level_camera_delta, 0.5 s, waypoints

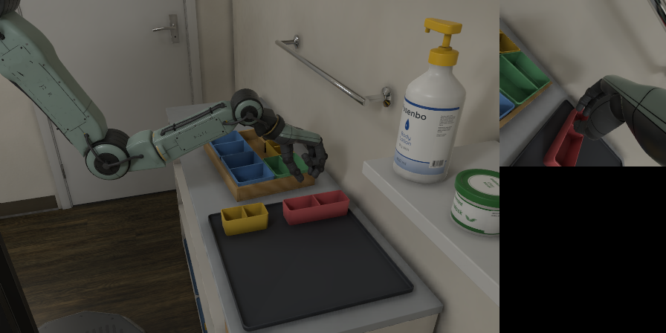R 142 570 969, 23 97 -11, 90 -16 41, 19, tips 19 37 148, 31 75 150, 9 76 150, -13 49 80. Base. Camera 686, -1 49 87, 100 1 0

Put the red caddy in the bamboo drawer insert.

R526521464484518506501t500500500i500500500m500500500r500500500 B500500500
